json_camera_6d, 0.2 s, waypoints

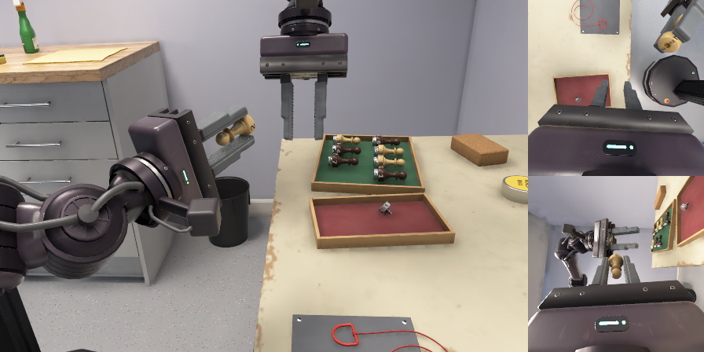R -30 -55 487, 60 -49 63, 22 86 46, 26. L 52 -60 559, -1 100 2, -99 -1 16, 29. Camera 350, -5 -90 -43
{"right": {"position": [-0.030, -0.055, 0.487], "rotation": [0.768, 0.139, -0.625, 0.218, 0.860, 0.461], "gripper": 0.026}, "left": {"position": [0.052, -0.060, 0.559], "rotation": [-0.164, 0.020, -0.986, -0.986, -0.012, 0.164], "gripper": 0.029}}

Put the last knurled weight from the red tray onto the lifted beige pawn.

{"right": {"position": [-0.030, -0.054, 0.487], "rotation": [0.496, -0.393, -0.774, 0.627, 0.779, 0.006], "gripper": 0.000}, "left": {"position": [0.123, -0.022, 0.615], "rotation": [0.440, -0.069, -0.895, -0.852, 0.283, -0.440], "gripper": 0.029}}
